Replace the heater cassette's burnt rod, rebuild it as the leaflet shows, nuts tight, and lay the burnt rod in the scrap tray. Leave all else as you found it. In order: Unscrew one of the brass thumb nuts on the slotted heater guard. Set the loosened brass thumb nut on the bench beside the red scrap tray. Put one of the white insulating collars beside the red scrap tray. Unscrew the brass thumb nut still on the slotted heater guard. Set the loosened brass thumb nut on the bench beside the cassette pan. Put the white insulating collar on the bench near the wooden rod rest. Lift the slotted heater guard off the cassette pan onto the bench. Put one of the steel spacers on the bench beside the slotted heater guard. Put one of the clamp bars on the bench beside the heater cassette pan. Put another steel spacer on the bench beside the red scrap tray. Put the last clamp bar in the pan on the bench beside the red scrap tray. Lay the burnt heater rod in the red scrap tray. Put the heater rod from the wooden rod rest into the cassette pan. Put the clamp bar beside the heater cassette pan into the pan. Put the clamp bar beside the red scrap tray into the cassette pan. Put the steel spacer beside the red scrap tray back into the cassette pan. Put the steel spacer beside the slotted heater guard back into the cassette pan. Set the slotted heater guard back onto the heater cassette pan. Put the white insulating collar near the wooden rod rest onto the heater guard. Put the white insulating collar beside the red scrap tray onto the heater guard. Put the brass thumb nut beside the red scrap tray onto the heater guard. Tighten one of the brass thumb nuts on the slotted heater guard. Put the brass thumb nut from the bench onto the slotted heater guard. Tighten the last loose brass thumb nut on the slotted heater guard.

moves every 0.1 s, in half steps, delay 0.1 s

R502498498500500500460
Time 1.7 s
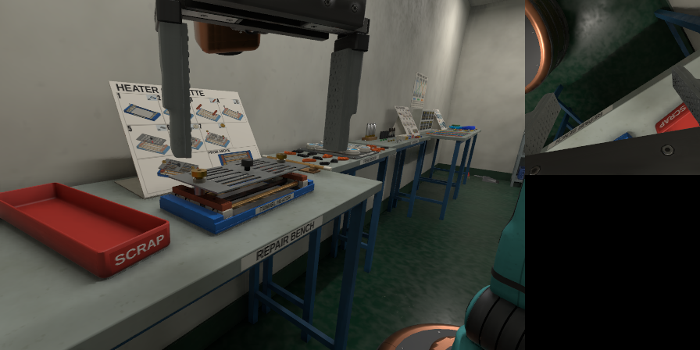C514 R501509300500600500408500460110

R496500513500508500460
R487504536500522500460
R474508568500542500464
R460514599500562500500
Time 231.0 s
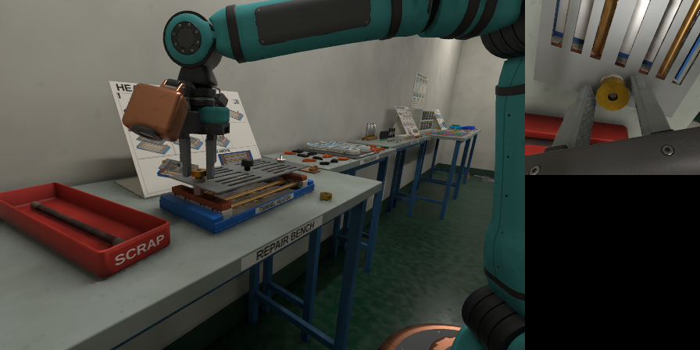C514 R470535376500600500600500497036

R502496498500358498500
R502498498500358500500
R502498500500386500500
R502498500500428500500
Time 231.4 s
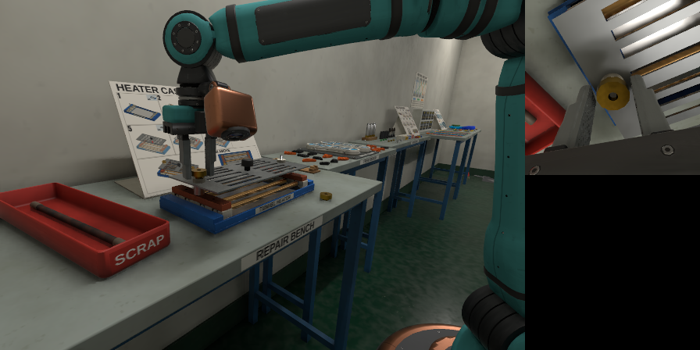C514 R470535376500600501572500570036

hold
hold
hold
hold
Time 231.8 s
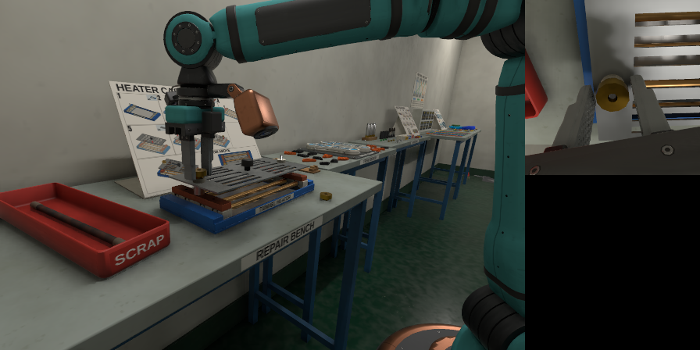C514 R469535376500600500547500589036

R502496498500528500464
R502496498500558500500
R502496498500596500500
R502496498500622500500
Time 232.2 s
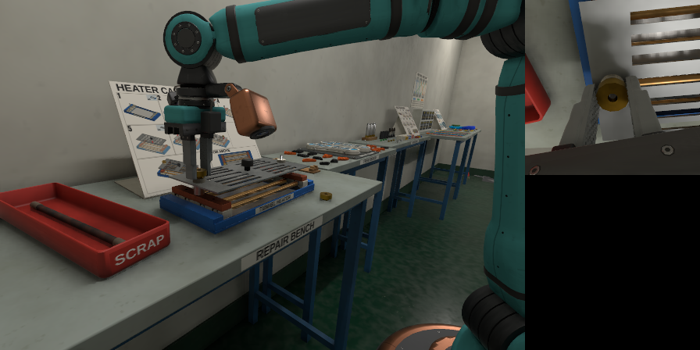C514 R469535376500600500557500582027

R502496498500636500500
R502496498500642500500
R502496498500644500500
R502496498500644500500
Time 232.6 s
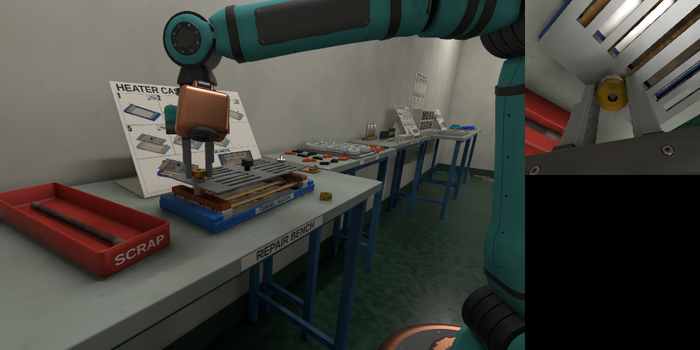C514 R470535376500600500597500525027

R502496498500646500500
R502496498500644500500
R500498498500646500500
R500498498500644500500
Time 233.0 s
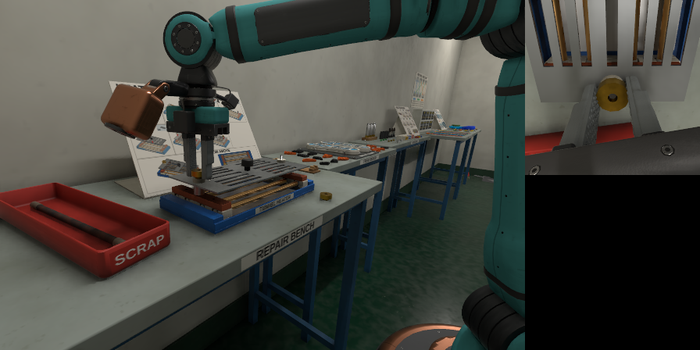C514 R470535376501600500585500447027

R500498498500644500500
R500498498500644500500
R500498498502646500500
R500498498502646500500
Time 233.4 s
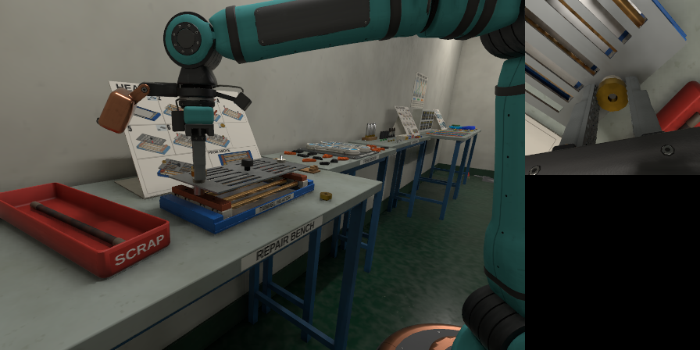C514 R470535376501600499519499402027

R500498498502644500500
R500498500502644500500
R500498500502644500500
R500498500502626500500
